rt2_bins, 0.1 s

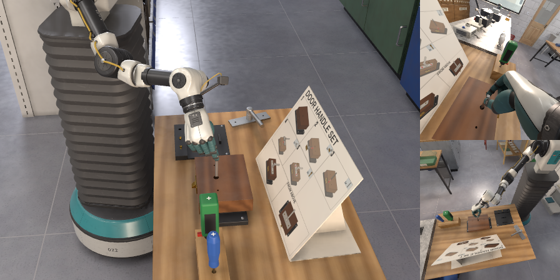R 534 -661 157, 34 1 -94, 14 -99 4, 0, tips 15 39 124, 16 57 125, 6 45 63, -10 43 56, -22 42 51. Base. Camera 671 -1725 1010, -11 79 -60, 99 13 -1

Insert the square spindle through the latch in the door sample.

0 128 128 125 129 128 127 254 128 128 128 128 128 128 128 128 128 128 128 128 128 128 128 128 128 128
